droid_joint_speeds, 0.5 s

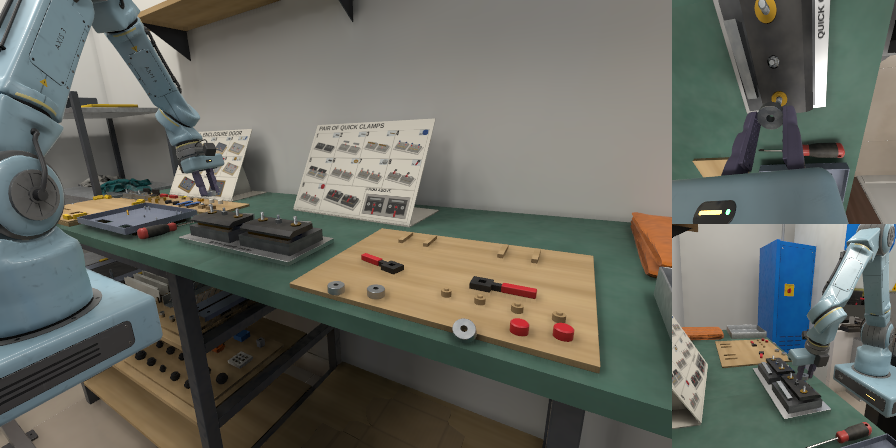R joints -28 28 -3 114 -33 52 -69, 474 146 121, 3 -27 -96, -100 -9 0, 27. Torso joints 538. Base. Camera -61 -630 267, 79 55 -28, 56 -83 -6

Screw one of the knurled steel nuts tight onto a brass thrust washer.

[-0.03, 0.09, -0.02, 0.05, -0.01, -0.13, 0.11, 0.71, 0.000, 0.000, 0.000, 0.000]
